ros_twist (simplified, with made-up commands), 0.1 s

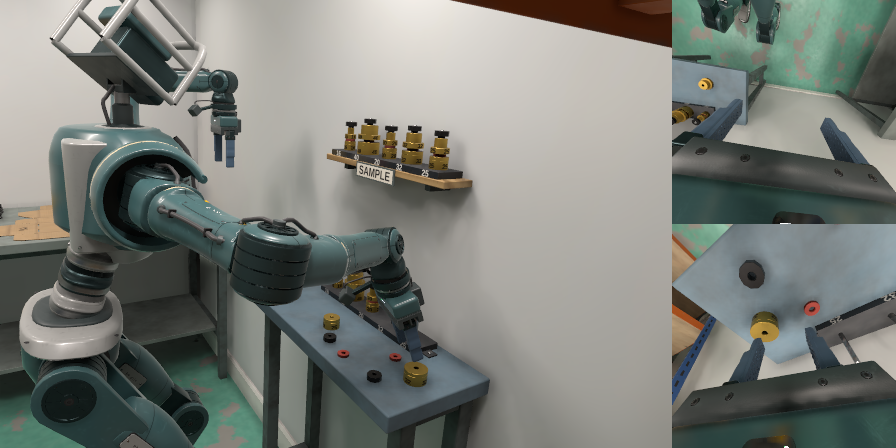R 468 -393 58, 33 -7 -94, 23 97 1, 58. L 303 286 313, 0 0 -100, 0 100 0, 110. Base. Camera -48 -1029 494, 46 85 -25, 88 -47 6

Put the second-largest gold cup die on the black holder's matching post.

right_twist: {linear: {x: -0.005, y: -0.079, z: -0.027}, angular: {x: 0.00, y: 0.01, z: -0.08}}
right_gripper: {position: 0.058}
left_twist: {linear: {x: 0.000, y: 0.000, z: 0.000}, angular: {x: 0.00, y: 0.00, z: 0.00}}
left_gripper: {position: 0.110}
cmd_vel: {linear: {x: 0.000, y: 0.000}, angular: {z: 0.00}}
